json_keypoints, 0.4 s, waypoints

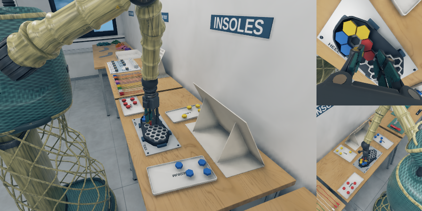R 579 -169 70, -1 -1 -100, 48 -88 0, 37. Base. Camera 329 -1034 641, 28 84 -47, 94 -34 -4
{"arm": {"points": [580.2, -168.0, 190.4, 565.6, -143.8, 70.4, 592.9, -193.8, 70.5]}, "base": [0.0, 0.0, 0.000]}

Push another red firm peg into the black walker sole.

{"arm": {"points": [580.0, -167.8, 196.2, 571.1, -154.1, 76.2, 586.9, -183.0, 76.2]}}
